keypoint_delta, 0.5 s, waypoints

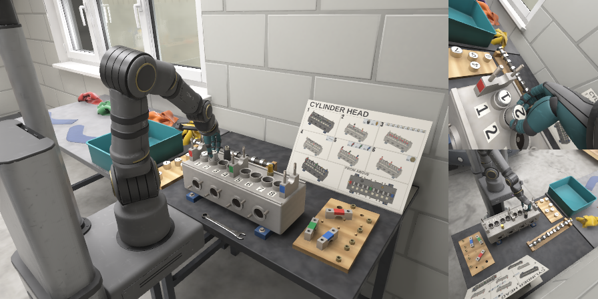R -62 487 973, 0 100 0, 36 0 93, 25, tips 12 19 104, 20 57 106, 5 57 105. Base. Camera 1433, -2 44 90, 100 5 0

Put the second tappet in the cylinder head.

R501512500504500513494500486t502517496i499491498m500493497 B500500500
